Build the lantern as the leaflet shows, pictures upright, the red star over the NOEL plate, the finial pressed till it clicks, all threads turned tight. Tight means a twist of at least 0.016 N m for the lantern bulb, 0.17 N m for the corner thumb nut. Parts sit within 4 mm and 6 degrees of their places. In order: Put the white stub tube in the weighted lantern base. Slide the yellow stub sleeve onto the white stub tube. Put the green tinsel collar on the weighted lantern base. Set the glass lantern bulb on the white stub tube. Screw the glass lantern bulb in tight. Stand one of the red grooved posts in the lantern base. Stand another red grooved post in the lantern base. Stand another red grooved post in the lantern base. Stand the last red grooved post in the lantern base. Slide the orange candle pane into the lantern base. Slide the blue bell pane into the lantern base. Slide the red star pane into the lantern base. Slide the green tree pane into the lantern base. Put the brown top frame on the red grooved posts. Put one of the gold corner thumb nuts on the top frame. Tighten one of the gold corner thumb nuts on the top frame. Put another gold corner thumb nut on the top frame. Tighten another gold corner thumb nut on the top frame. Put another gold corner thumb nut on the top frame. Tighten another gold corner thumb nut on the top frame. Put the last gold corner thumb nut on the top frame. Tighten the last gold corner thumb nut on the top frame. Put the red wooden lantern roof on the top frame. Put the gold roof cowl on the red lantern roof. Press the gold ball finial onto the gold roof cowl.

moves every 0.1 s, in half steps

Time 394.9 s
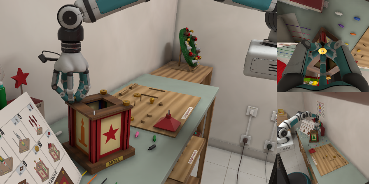C520 R453577451501600500590500544024t500480645i519494645m511516645r489516645l480493646e548484470

R503494502499436502500m502503499r497503500
R504496500500408500500t500498500m502502500r498502500
R504500500500398500500t500499500i502500500m502503501r498502500l498499500
R504498500500396500500t500498501i503500501r498502501
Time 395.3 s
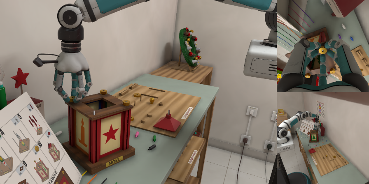C520 R453577450500600500543500590031t500476645i522493645m513519645r486519645l477492646e548483470

R503496502500396500500m502503501l498500500
R503496502499396502500i502499501
R503498502499396502500
R503496502500396500500i501499500r500501500
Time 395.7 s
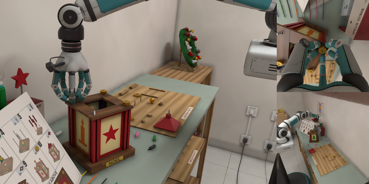C520 R453577451500600500468500595035t500475646i524492646m515521646r485520646l475492646e549483470

R504498500500396500500
R504498500500396500500
R503496502500396500500t500499500
R503496502500398500500
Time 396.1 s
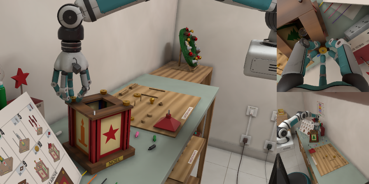C520 R453577451500600500416500554035t500474646i524492646m515521646r485521646l475492646e548483470

R503498502499398502500
R504498500499396502500
R504496500500396500500
R504496500500396500500
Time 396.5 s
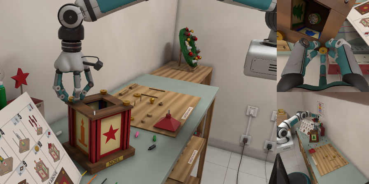C520 R453577450500600500402500481036t500474646i524492646m515521646r485521646l475492646e549483470

R503498502500396500500
R503498502500396500500
R503498502500396500500
R504498500499396502500
